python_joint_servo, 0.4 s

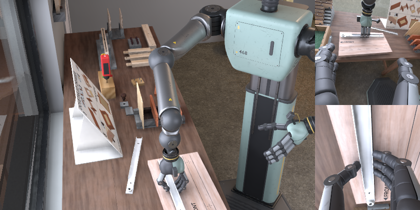R joints 83 10 -108 58 -70 7 1, 612 -83 44, -4 3 -100, -75 66 5, 24, tips 0 -23 145, 23 19 146, 0 19 146, -23 19 146. L joints -17 47 24 139 -67 3 157, 419 186 250, 46 -75 -48, -81 -57 12, 126, tips 0 76 145, 23 -74 147, 0 -74 147, -23 -74 147. Torso joints 784. Base. Camera 1622 575 1204, -68 -49 -55, -57 82 -2
right.servo_j([1.454, 0.172, -1.889, 1.012, -1.218, 0.128, 0.023])
right.gripper.move(0.024)
right.move_thumb(0.000, -0.023, 0.145)
right.move_index(0.023, 0.019, 0.146)
right.move_middle(0.000, 0.019, 0.146)
right.move_ring(-0.023, 0.019, 0.146)
left.servo_j([-0.290, 0.822, 0.412, 2.418, -1.162, 0.048, 2.746])
left.gripper.move(0.126)
left.move_thumb(0.000, 0.076, 0.145)
left.move_index(0.023, -0.074, 0.147)
left.move_middle(0.000, -0.074, 0.147)
left.move_ring(-0.023, -0.074, 0.147)
torso.move(0.784)
base.move(0.000, 0.000, 0.000)

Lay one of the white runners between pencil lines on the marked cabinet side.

right.servo_j([1.443, 0.168, -1.893, 1.000, -1.209, 0.124, 0.018])
right.gripper.move(0.009)
right.move_thumb(0.000, -0.015, 0.143)
right.move_index(0.023, 0.014, 0.145)
right.move_middle(0.000, 0.014, 0.145)
right.move_ring(-0.023, 0.014, 0.145)
left.servo_j([-0.289, 0.822, 0.411, 2.418, -1.162, 0.048, 2.745])
